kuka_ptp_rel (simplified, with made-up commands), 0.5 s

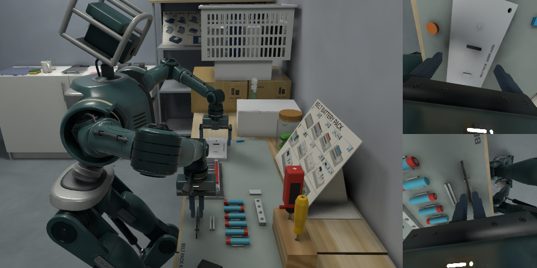R joints 110 51 -127 136 -96 66 -8, 307 -189 50, 0 0 -100, -100 0 0, 13. L joints 109 75 -124 120 87 -74 132, 365 335 47, 0 0 -100, 100 -5 0, 110. Torso joints 293. Base. Camera 355 -1007 643, -4 92 -38, 100 3 -1

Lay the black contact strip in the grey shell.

R: PTP_REL {A1 -3.01, A2 -0.05, A3 -0.34, A4 -0.79, A5 -3.18, A6 -0.75, A7 0.56}
L: PTP_REL {A1 -0.02, A2 -0.01, A3 -0.01, A4 0.03, A5 -0.04, A6 0.03, A7 0.05}
